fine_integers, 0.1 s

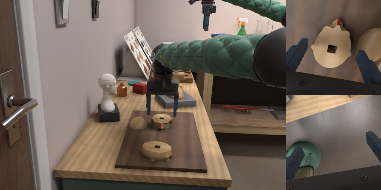R 677 -641 1095, 0 0 -100, 0 -100 0, 110. L 852 -41 828, 0 1 -100, 100 1 0, 85. Camera 785 936 1207, 13 -94 -30, -99 -15 1
67652,-64088,109527,-31405,1,32,11000,85225,-4103,82816,-22023,-22351,-78,8529

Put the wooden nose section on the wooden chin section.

67636,-64097,109532,-31394,-7,36,11000,85225,-4694,81665,-22147,-22277,34,8529
